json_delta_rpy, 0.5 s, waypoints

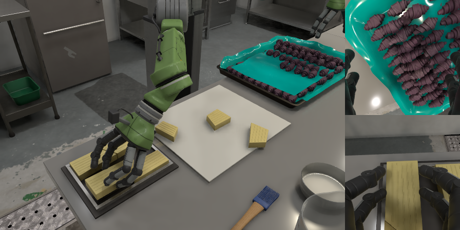R 411 -694 61, -5 -72 -69, -100 6 0, 44, tips 18 -30 146, 18 30 146, -18 32 147, -18 -32 147. L 443 338 137, 4 -3 -100, -52 -86 0, 126, tips 18 74 147, 18 -74 147, -18 -74 147, -18 74 147. Base. Camera 827 -881 546, -59 54 -60, 67 74 1

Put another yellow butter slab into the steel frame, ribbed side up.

{"right": {"position": {"x": 1.8, "y": -1.2, "z": -15.6}, "thumb": {"thumb_x": 0.0, "thumb_y": 0.8, "thumb_z": -0.2}, "index": {"index_x": 0.0, "index_y": 0.3, "index_z": 0.2}, "middle": {"middle_x": 0.0, "middle_y": -16.6, "middle_z": -3.4}, "ring": {"ring_x": 0.0, "ring_y": 16.9, "ring_z": -3.8}}, "left": {"position": {"x": 0.0, "y": 0.2, "z": 0.0}}, "base": {"forward": 0.2, "left": 0.1, "turn_left": 0.0}}
